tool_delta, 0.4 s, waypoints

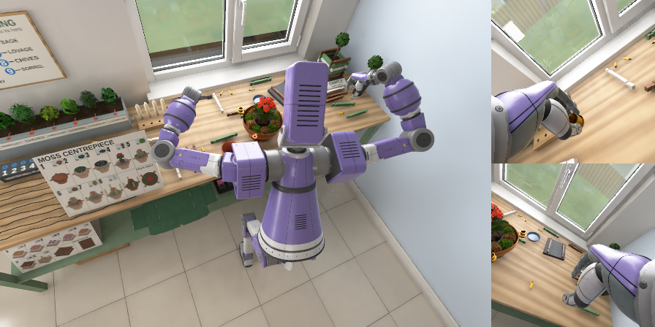R 571 791 927, 0 100 1, -30 -1 95, 22, tips 15 21 124, 15 73 125, 6 43 74, -10 40 66. L -189 973 930, -1 100 0, 38 1 -93, 17, tips 15 -31 124, 24 -62 126, 6 -64 125, -10 -43 56. Base. Camera 1947, 8 84 53, 100 -9 0

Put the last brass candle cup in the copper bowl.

R500500500500500500499t500500500i500500500m500500500r500500499 L551544499500501552485t500491498i499505499m500505499r500500500 B500500500
